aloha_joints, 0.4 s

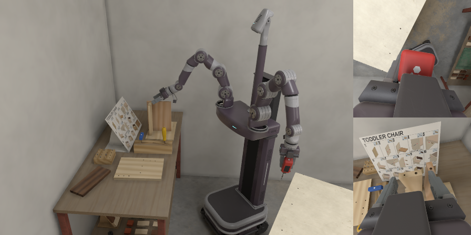R joints 34 20 19 114 -5 -29 1, 499 -469 1074, 71 -43 -55, -50 -86 2, 76. L joints 86 12 23 123 0 21 -35, 82 475 970, 0 0 -100, 77 -64 0, 46. Torso joints 747. Base. Camera 1166 1357 1908, -38 -81 -45, -91 42 0
[1.493, 0.216, 0.408, 2.150, 0.001, 0.363, -0.613, 0.49, 0.587, 0.349, 0.329, 1.988, -0.081, -0.509, 0.026, 0.81, 0.747, 0.000, 0.000, 0.000]

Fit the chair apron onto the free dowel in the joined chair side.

[1.494, 0.181, 0.478, 2.108, 0.004, 0.369, -0.617, 0.38, 0.586, 0.388, 0.223, 1.990, -0.070, -0.380, 0.017, 0.38, 0.750, 0.000, 0.000, 0.000]
